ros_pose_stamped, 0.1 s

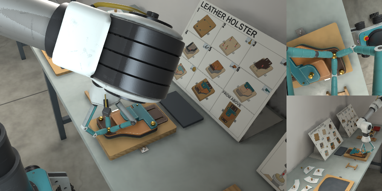R 342 -182 21, 0 0 -100, -65 76 0, 10, tips 0 -11 166, 10 6 167, -9 6 167. Base. Camera 133 -782 704, 36 67 -64, 88 -47 0
pose: {position: {x: 0.3419, y: -0.1820, z: 0.0212}, orientation: {x: 0.344, y: -0.939, z: 0.000, w: 0.000}}
gripper: {position: 0.0095}
thumb: {thumb_x: 0.0000, thumb_y: -0.0109, thumb_z: 0.1660}
index: {index_x: 0.0101, index_y: 0.0058, index_z: 0.1668}
middle: {middle_x: -0.0093, middle_y: 0.0058, middle_z: 0.1666}
base: {forward: 0.0000, left: 0.0000, turn_left: 0.000}

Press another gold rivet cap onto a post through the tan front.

pose: {position: {x: 0.3416, y: -0.1820, z: 0.0184}, orientation: {x: 0.344, y: -0.939, z: 0.000, w: 0.000}}
gripper: {position: 0.0000}
thumb: {thumb_x: 0.0000, thumb_y: -0.0073, thumb_z: 0.1645}
index: {index_x: 0.0030, index_y: 0.0018, index_z: 0.1619}
middle: {middle_x: -0.0025, middle_y: 0.0032, middle_z: 0.1634}
